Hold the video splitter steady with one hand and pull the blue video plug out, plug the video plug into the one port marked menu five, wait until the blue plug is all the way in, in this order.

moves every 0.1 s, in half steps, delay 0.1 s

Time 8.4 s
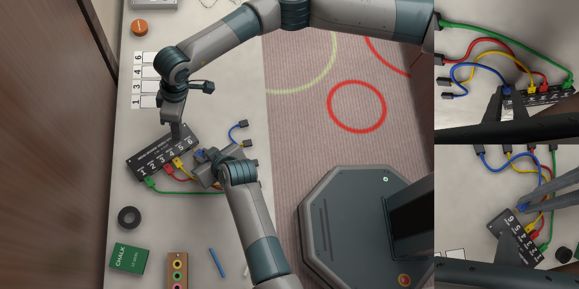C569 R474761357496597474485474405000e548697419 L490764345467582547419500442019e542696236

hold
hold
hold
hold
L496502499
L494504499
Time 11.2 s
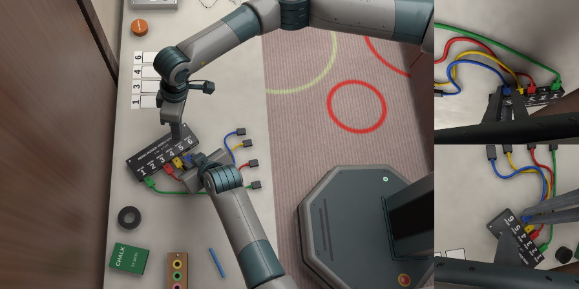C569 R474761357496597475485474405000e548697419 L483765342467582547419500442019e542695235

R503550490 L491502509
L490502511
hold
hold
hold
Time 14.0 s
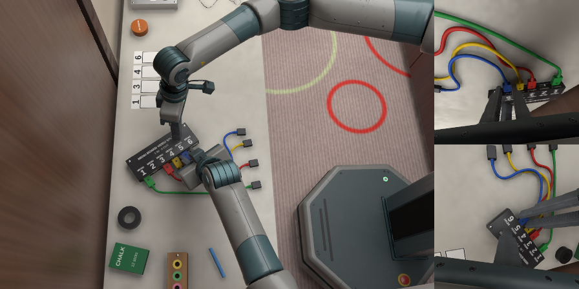C569 R474761357496597475484474405000e548697419 L481763344466581547419500442024e541694237

R502474498 L506394485500500500504
R502442498 L511378483
R504414501498500502530 L515372484500500500519
R506394503 L517390484
R505390507500500500540 L514412488500500500515
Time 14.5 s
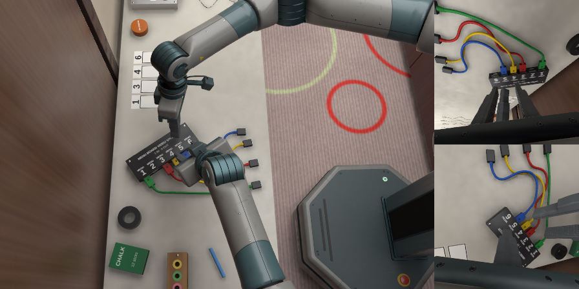C569 R473754357496597474484474405009e548694421 L482742341466581547419500441046e540681232

R501402506500500500530 L510440489
R501424504 L505460493
R502454500 L503478494
hold
R504492499 L502496498
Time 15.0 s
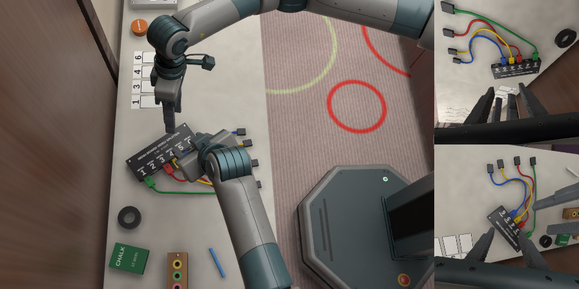C569 R474735358496596474484473405060e547684423 L483729339466581547419500441061e540673229

hold
hold
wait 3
R502500498 L506498499
hold
L507496497
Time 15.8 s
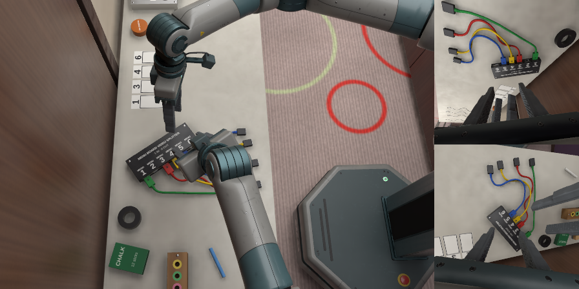C569 R474735358496596474484473405060e547684423 L484728339466581547419500441061e540673229

hold
hold
hold
hold
hold
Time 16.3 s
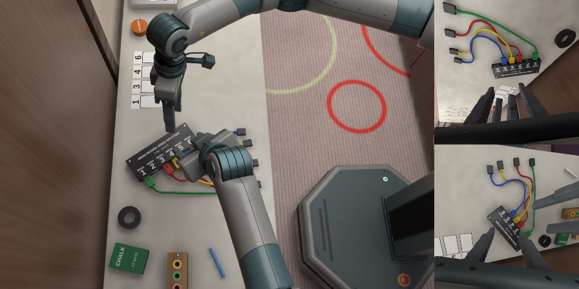C569 R474735358496596474484473405060e547684423 L484728339466581547419500441061e540673229

hold
hold
hold
hold
hold
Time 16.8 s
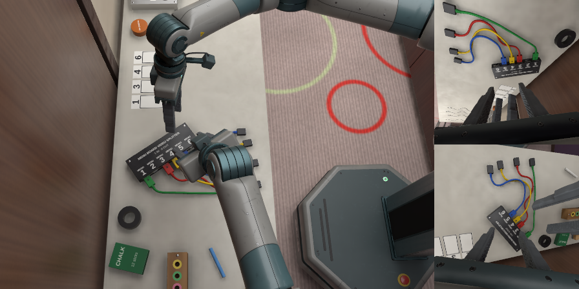C569 R474735358496596474484473405060e547684423 L484728339466581547419500441061e540673229

hold
hold
hold
hold
hold
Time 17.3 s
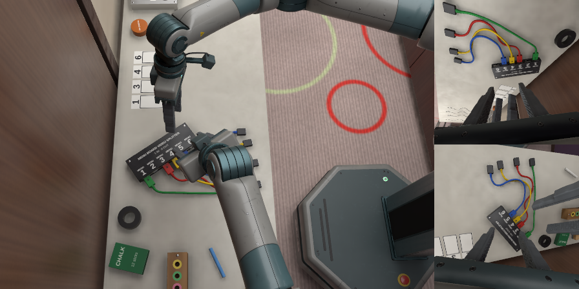C569 R474735358496596474484473405060e547684423 L484728339466581547419500441061e540673229

hold
hold
hold
hold
hold
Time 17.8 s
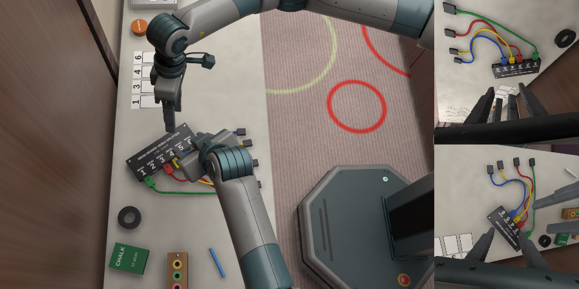C569 R474735358496596474484473405060e547684423 L484728339466581547419500441061e540673229

done
